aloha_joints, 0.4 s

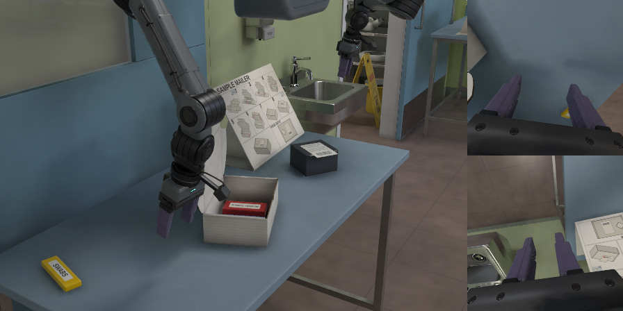R joints -67 9 68 124 -80 -22 43, 3 -518 1083, 19 0 -98, 0 100 0, 32. L joints -47 90 -79 90 53 0 87, -56 612 987, 30 -1 -95, 6 100 1, 70. Torso joints 676. Base. Camera -749 1450 1574, 50 -78 -37, -85 -53 -2
[-0.813, 1.566, -1.373, 1.572, 0.921, 0.007, 1.510, 0.75, -1.163, 0.149, 1.186, 2.163, -1.399, -0.378, 0.753, 0.34, 0.676, 0.000, 0.000, 0.000]

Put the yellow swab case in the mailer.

[-0.707, 1.669, -1.254, 1.498, 0.689, 0.147, 1.540, 0.75, -1.163, 0.149, 1.186, 2.163, -1.399, -0.378, 0.752, 0.34, 0.676, 0.000, 0.000, 0.000]
